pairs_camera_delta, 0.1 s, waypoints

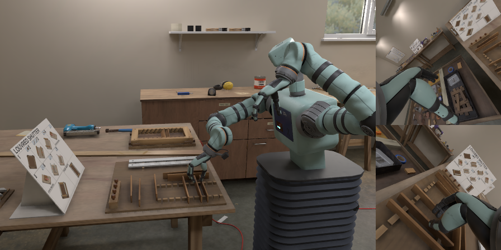R 39 223 1301, 0 96 28, -99 3 -13, 14, tips 12 26 105, 20 53 106, 6 52 106. L 243 -32 977, 1 96 28, 89 -14 44, 81, tips 13 10 103, 18 -89 104, 3 -90 105. Base. Camera 1441, 0 -96 -28

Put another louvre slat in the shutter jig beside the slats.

R: position x=+0 y=-1 z=+2 rotation rx=-0.2 ry=+0.0 rz=+0.1 thumb thumb_x=+0 thumb_y=+0 thumb_z=+0 index index_x=+0 index_y=+0 index_z=+0 middle middle_x=+0 middle_y=+0 middle_z=-1 | L: position x=+0 y=+0 z=+0 rotation rx=-0.1 ry=+0.0 rz=+0.0 | base forward=+0 left=+0 turn_left=+0.0
